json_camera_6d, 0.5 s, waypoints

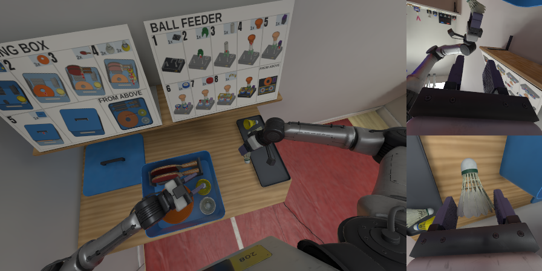R 210 64 704, -35 49 80, -83 23 -50, 64. L -24 167 536, 80 -39 46, -55 -77 32, 36. Base. Head -21 67. Camera 1654, 0 -40 -92
{"right": {"position": [0.210, 0.064, 0.704], "rotation": [0.431, 0.840, -0.330, -0.833, 0.230, -0.503], "gripper": 0.064}, "left": {"position": [-0.024, 0.167, 0.536], "rotation": [-0.229, 0.510, 0.830, -0.555, -0.768, 0.319], "gripper": 0.036}, "base": [0.000, 0.000, 0.000], "head": [-0.359, 1.162]}

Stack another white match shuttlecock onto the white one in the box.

{"right": {"position": [0.153, 0.089, 0.661], "rotation": [-0.034, 0.609, -0.793, -0.794, -0.498, -0.348], "gripper": 0.062}, "left": {"position": [-0.016, 0.163, 0.522], "rotation": [-0.179, 0.495, 0.850, -0.564, -0.760, 0.324], "gripper": 0.036}, "base": [0.000, 0.000, 0.000], "head": [-0.359, 1.162]}
